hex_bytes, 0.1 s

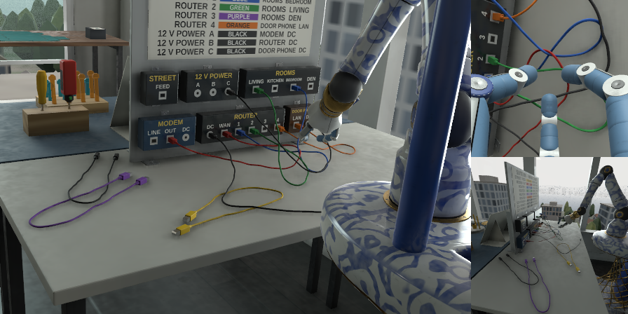R 235 386 1390, -12 66 74, 10 75 -65, 29, tips 0 -22 147, 20 11 147, -20 11 147. Base. Camera 1315, 2 32 95, 100 -7 0

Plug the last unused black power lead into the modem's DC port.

72D8BA74A7E0875869CCB800800800800800800800800800800800800
